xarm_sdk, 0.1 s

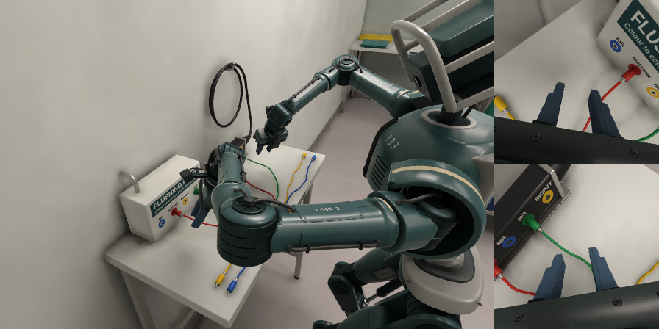R 533 -167 955, 40 -30 -87, -61 -80 -1, 34. L 539 253 956, 38 31 -87, 62 -78 -1, 34. Base. Camera 136 697 1508, 40 -74 -55, -88 -47 -1
right.set_servo_cartesian([533.5, -166.6, 954.6, -179.3, -30.0, -37.6])
right.set_gripper_position(262)
left.set_servo_cartesian([538.8, 253.2, 956.1, -179.6, -29.1, 38.5])
left.set_gripper_position(262)
base.move(0.0, 0.0, 0.0)

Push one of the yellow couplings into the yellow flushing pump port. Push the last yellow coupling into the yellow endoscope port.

right.set_servo_cartesian([514.8, -195.8, 953.7, -179.7, -29.7, -46.4])
left.set_servo_cartesian([519.4, 263.7, 955.0, -179.6, -29.1, 48.0])
base.move(-0.1, 0.0, 0.0)
